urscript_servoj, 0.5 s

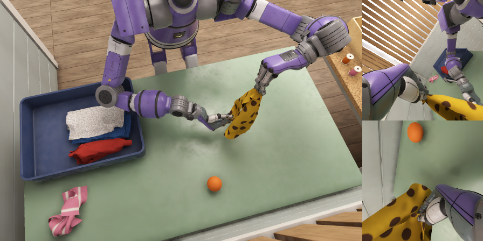R joints 64 34 -64 115 46 -33 149, 456 111 122, 9 99 14, 50 8 -86, 0, tips 14 40 125, 20 51 126, 3 47 126, -13 47 121. L joints 100 54 -32 103 120 -80 -50, 470 147 392, 32 -39 -87, 15 92 -35, 0, tips 14 -44 124, 23 -51 126, 3 -48 126, -12 -47 121. Torso joints 406. Base. Camera 766 -184 1040, -36 10 -93, 25 97 1
servoj([1.1183, 0.5863, -1.1134, 2.0009, 0.7977, -0.5703, 2.6091]) # right
rq_move(255) # right
set_thumb([0.014, 0.040, 0.125]) # right
set_index([0.020, 0.051, 0.126]) # right
set_middle([0.003, 0.047, 0.126]) # right
set_ring([-0.013, 0.047, 0.121]) # right
servoj([1.7412, 0.9421, -0.5563, 1.7922, 2.0976, -1.4019, -0.8726]) # left
rq_move(255) # left
set_thumb([0.014, -0.044, 0.124]) # left
set_index([0.023, -0.051, 0.126]) # left
set_middle([0.003, -0.048, 0.126]) # left
set_ring([-0.012, -0.047, 0.121]) # left
set_torso([0.406])
set_base([0.000, 0.000, 0.0000])

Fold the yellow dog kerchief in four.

servoj([1.1024, 0.6214, -1.1000, 2.0424, 0.7266, -0.5747, 2.5830]) # right
set_thumb([0.018, 0.067, 0.113]) # right
set_index([0.019, 0.034, 0.119]) # right
set_middle([0.005, 0.039, 0.121]) # right
set_thumb([0.018, -0.072, 0.111]) # left
set_index([0.019, -0.032, 0.117]) # left
set_middle([0.005, -0.038, 0.121]) # left
set_base([0.000, 0.000, -0.0004])
